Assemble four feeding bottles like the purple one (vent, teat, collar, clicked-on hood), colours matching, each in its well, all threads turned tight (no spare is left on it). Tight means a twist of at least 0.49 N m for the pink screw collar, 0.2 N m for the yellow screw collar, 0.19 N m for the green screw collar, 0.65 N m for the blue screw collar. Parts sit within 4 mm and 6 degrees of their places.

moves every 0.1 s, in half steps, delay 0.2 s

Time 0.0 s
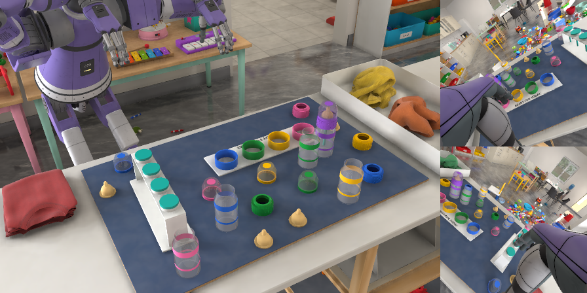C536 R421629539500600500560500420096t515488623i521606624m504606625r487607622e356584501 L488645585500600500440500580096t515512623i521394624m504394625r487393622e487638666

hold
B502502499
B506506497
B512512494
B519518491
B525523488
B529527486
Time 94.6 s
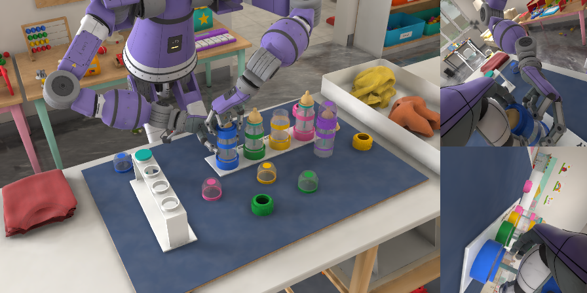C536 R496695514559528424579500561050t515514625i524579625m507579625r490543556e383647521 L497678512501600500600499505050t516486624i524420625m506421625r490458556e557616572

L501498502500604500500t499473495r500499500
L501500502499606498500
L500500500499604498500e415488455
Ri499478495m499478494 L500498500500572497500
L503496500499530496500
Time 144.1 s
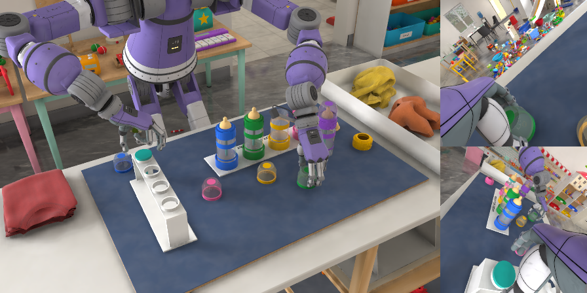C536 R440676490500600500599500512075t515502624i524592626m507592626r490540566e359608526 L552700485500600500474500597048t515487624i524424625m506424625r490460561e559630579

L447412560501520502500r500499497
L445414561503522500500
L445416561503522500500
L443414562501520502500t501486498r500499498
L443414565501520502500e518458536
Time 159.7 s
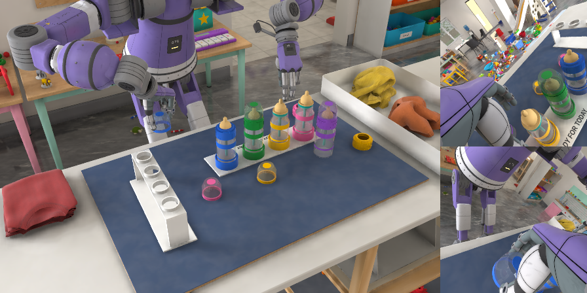C536 R454668513499600500550500587048t515514624i524577626m506577625r490543556e377612513 L543662543500600501493499600074t515498625i524409626m506410626r490460564e578609633

R563476500500504497500 L531524559500524500500
R552480498500504497500e544488486 L523528547500520500500
R555480498500506500500e545484488 L523532547503522500500
R579480501500506500500e570488485 L528558554503530500500
R598484500499506498500e586492486 L531586559500538500500
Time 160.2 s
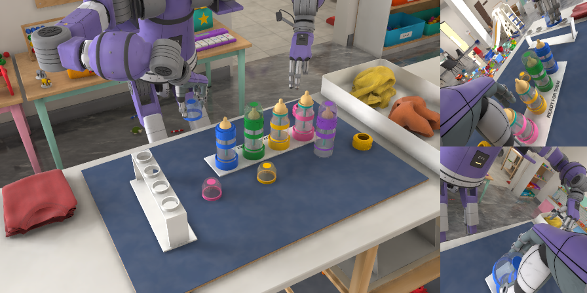C536 R475660513500600500555500584048t515514624i524577626m506577625r490543555e394610505 L553666563500600500521500598081t515501625i524405625m506405626r490460565e571609659

R583508500499508498500e570502492 L531600559500542500500
R556528500500508500500 L529600555499542498500
R526524499 L522586541499542498500
R509508499499502498500 L515568528500540500500
L508536514500526500500
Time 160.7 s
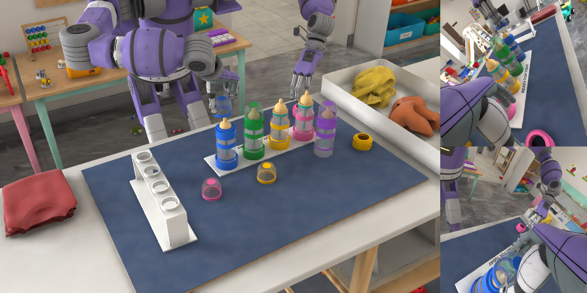C536 R496660513499600501560500580048t515514624i524577626m506577625r490543555e412609503 L561688578500600500552500585081t515501625i524405625m506405626r490460565e569609663

L501510504
hold
R498500501
R498504501t501518498i499492499m500491498r500500501 L502504499i500504501m500502500
R498520501t503530493i498486497m499485496 L500526500t500494500i500510501m500508500
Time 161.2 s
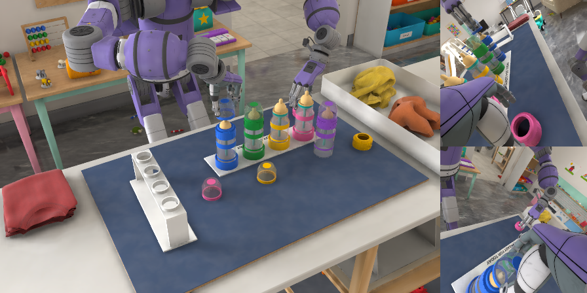C536 R497660512500600500561500580048t515514624i524577626m506577625r490543555e413610502 L563697582500600500568500574081t515501625i524405625m506405626r490460565e571611659

R497536502t504540488i498481496m499480494 L500546500500500497500t500490500i500512500m500512500
R498540501 L500542500t500490500i500510500m500512500
R499534498t503541487i498479495m500478493 L500530500t500491500i500509500m500512500
R500526500 L501516502t500491500i500510500m500511500
R500520500r500500499 Lt500491500i500505500m500506500
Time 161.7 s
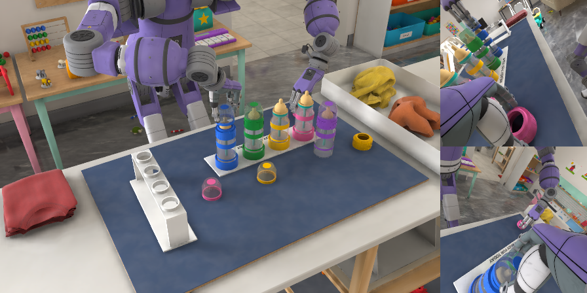C536 R496667513500600500561500580046t516515624i524577625m506577625r490543556e412613503 L563704582501600500568499574061t515493625i524417626m506416626r490460565e573613656

R500518500 Lt501495499i500502499m500503499
R500516500 Lt502479497i499509498m500509497r500499498
R500520500 Lt503464492i498517496m499517494r500500497
R497526500e500504500 Lt503461490i498519496m499518494r500500497
R497530500 Lt503459488i498522495m499522493r500500497
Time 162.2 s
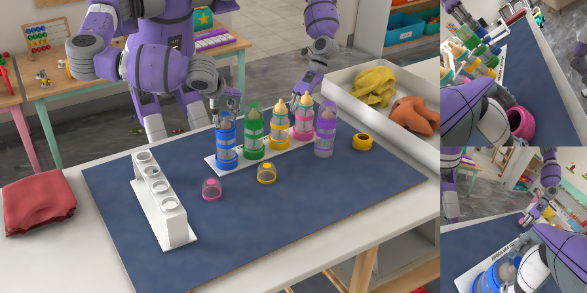C536 R496671513500600500561500579046t515515624i524576625m507576625r490543555e413615503 L563706582501600500568499574052t515489625i524423625m506422625r490460565e573613655

R497534500 Lr500500497
L500500497t503460489r500500497
R496530498 Lr500499497
R496514498
R497500500
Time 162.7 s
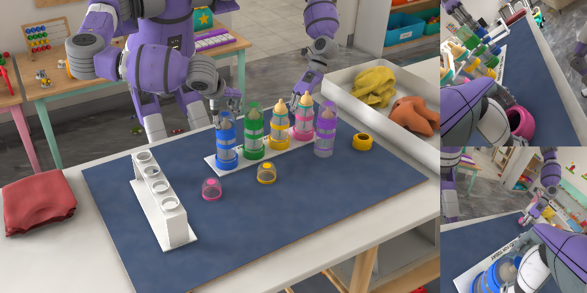C536 R497672513501600500561500579046t515514624i524575625m507576625r490543555e413615503 L563706582501600500568499574050t515488624i524424625m505423625r490460560e573613655

R497500500 Lt503459488r500499498
hold
hold
Lr500499499
Rt503532492i498485497m499484495 L499496498500496500500
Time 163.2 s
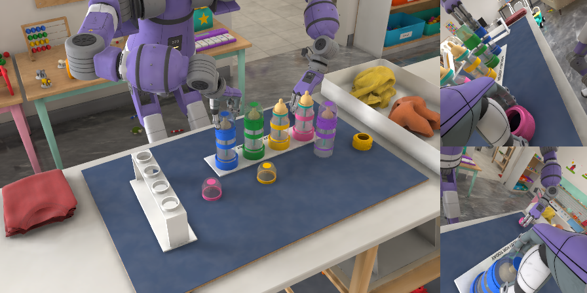C536 R496671513500600500561500580046t515515624i524575625m507576625r490543555e413615503 L563706582501600500568499574050t515488624i524424625m505423625r490458557e573613655

R500500500t501511499i499495500m500494499 L498476494500480500500
R498500501t500499500i500501500m500501500 L499454488500466500500
Rt500499500i500501500 L498444484498462501500
Rt500499500i500502500m500502500 L498444480498466501500t502459489
Rt500499500i500502500m500502500 L500442476500468500500
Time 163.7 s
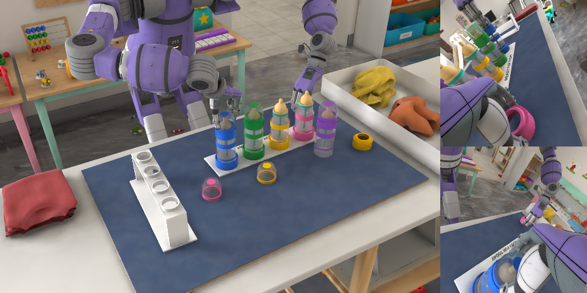C536 R496671513500600500561500580049t515513624i524577625m506577625r490543555e413615503 L563701580501600501557499583050t515488624i524424625m505423625r490457556e571612659

R500502500t500495500i500506500m500505500r500499502 L499442474501468502500e491496519
Rt500492500i500511500m500511500r500499505 L497442475501466502500e493498515
R500498500t500490500i500512500m500512500r500497506 L497444475500468500500e495498511
Rt500494500i500507500m500508500r500498506 L496444473500468500500e500496503
R500498500i500503500r500499505 L496446473500466500500
